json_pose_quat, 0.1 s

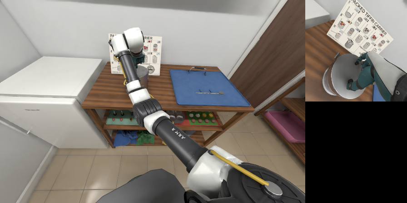R 702 -207 172, 0 0 -100, 92 -39 0, 56, tips 15 -1 125, 15 94 126, 6 45 63, -10 43 56, -22 42 51. Base. Head -25 40. Camera 137 -38 507, 60 -32 -73, -42 -91 6
{"arm": {"position": [0.702, -0.207, 0.172], "rotation": [0.002, 0.834, 0.552, -0.001], "gripper": 0.056, "thumb": [0.015, -0.001, 0.125], "index": [0.015, 0.094, 0.126], "middle": [0.006, 0.045, 0.063], "ring": [-0.010, 0.043, 0.056], "little": [-0.022, 0.042, 0.051]}, "base": [0.000, 0.000, 0.000], "head": [-0.439, 0.699]}

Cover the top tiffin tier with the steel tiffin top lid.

{"arm": {"position": [0.702, -0.208, 0.172], "gripper": 0.057, "thumb": [0.015, -0.004, 0.125], "index": [0.015, 0.096, 0.126], "ring": [-0.011, 0.043, 0.056], "little": [-0.021, 0.041, 0.052]}}
